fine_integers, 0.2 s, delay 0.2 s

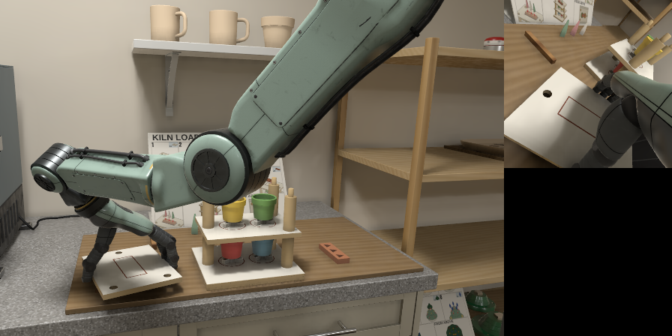R 589 -232 36, 0 0 -100, -70 -71 1, 115, tips 20 -25 140, 27 139 140, 5 139 142, -16 138 138. Base. Camera 176 490 426, 21 -96 -20, -97 -22 4
58914,-23238,3638,29039,-11852,-28,11520,2046,-2536,13961,2686,13907,13960,481,13873,14183,-1616,13843,13781,0,0,0

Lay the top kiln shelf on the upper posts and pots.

60076,-27700,10624,30367,-7908,-51,11520,1918,-596,14567,2690,12863,14401,513,12924,14367,-1517,13239,13981,2,4,-5
